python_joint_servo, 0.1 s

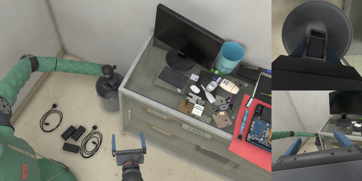R joints 36 21 -9 132 -96 77 -9, 612 -60 983, 23 95 -19, 97 -24 -1, 110. L joints 21 55 -41 82 -124 68 44, 691 588 290, 7 3 -100, 46 -89 0, 71. Torso joints 426. Camera 492 -436 2156, 17 43 -88, 94 -33 2
right.servo_j([0.620, 0.373, -0.164, 2.311, -1.677, 1.337, -0.165])
right.gripper.move(0.110)
left.servo_j([0.366, 0.966, -0.723, 1.423, -2.170, 1.188, 0.769])
left.gripper.move(0.071)
torso.move(0.426)

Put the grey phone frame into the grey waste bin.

left.servo_j([0.364, 0.906, -0.745, 1.322, -2.200, 1.123, 0.735])
left.gripper.move(0.061)
